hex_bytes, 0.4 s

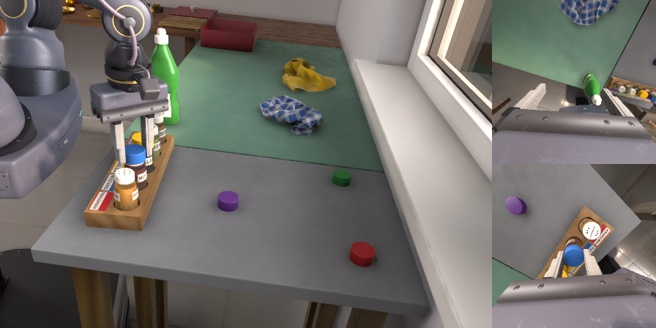R -161 361 614, 0 100 0, -80 0 -60, 37. L -99 148 1034, 0 100 0, 13 0 -99, 110. Base. Camera 1259, 4 52 86, 100 -8 0

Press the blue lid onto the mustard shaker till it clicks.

7F18038AC800800800C3A7FC7FC7FE800800800000800800800
